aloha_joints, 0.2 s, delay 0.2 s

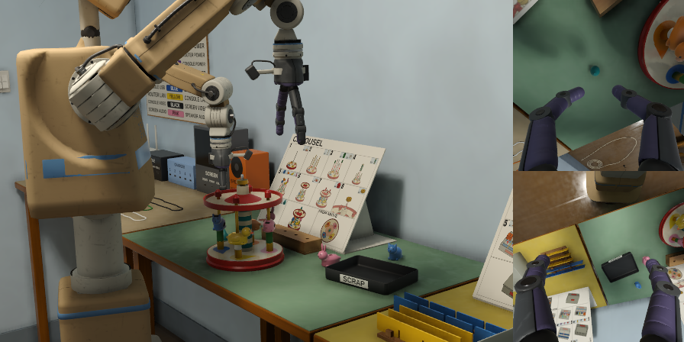R joints 131 8 -107 85 -84 41 73, 389 -128 1160, 0 0 -100, 0 100 0, 126, tips 0 -74 146, 0 74 147. L joints 104 60 -126 94 -66 4 -159, 366 461 902, 1 0 -100, -20 -98 0, 37, tips 0 27 146, 0 -27 146. Torso joints 551. Base. Camera -28 -1507 1356, 24 95 -18, 97 -25 -3
[1.822, 1.056, -2.191, 1.649, -1.144, 0.075, -2.767, 0.29, 0.000, 0.027, 0.146, 0.000, -0.027, 0.146, 2.289, 0.142, -1.869, 1.489, -1.463, 0.709, 1.279, 1.00, 0.000, -0.074, 0.146, 0.000, 0.074, 0.147, 0.551, 0.000, 0.000, 0.000]

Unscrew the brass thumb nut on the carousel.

[2.070, 0.974, -2.182, 1.817, -1.313, 0.203, -2.877, 0.29, 0.000, 0.027, 0.146, 0.000, -0.027, 0.146, 2.290, 0.142, -1.869, 1.489, -1.463, 0.710, 1.278, 1.00, 0.000, -0.074, 0.146, 0.000, 0.074, 0.147, 0.550, 0.000, 0.000, 0.000]
